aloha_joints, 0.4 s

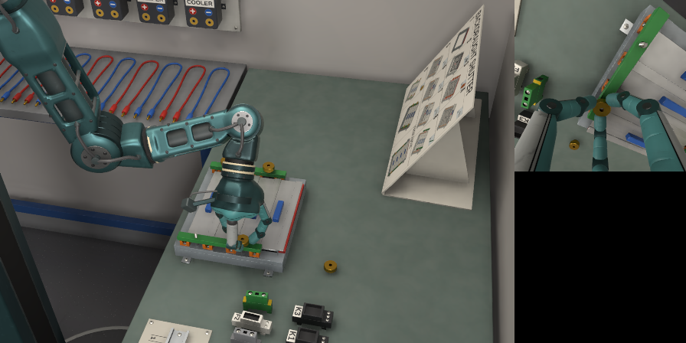R joints 4 8 93 -41 -111 -83, 397 -94 68, 0 -1 -100, 39 92 -1, 20, tips 0 -15 149, 16 9 152, -19 11 152. Torso joints 829. Base. Camera 329 -986 1022, 9 75 -66, 99 -15 -4
[0.076, 0.142, 1.629, -0.717, -1.933, -1.448, 0.13, 0.000, -0.015, 0.149, 0.016, 0.009, 0.152, -0.019, 0.011, 0.152, 0.829, 0.000, 0.000, 0.000]

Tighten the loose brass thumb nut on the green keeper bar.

[0.075, 0.149, 1.623, -0.712, -1.937, -1.441, 0.20, 0.000, -0.022, 0.150, 0.023, 0.013, 0.151, -0.024, 0.014, 0.152, 0.829, 0.000, 0.000, 0.000]
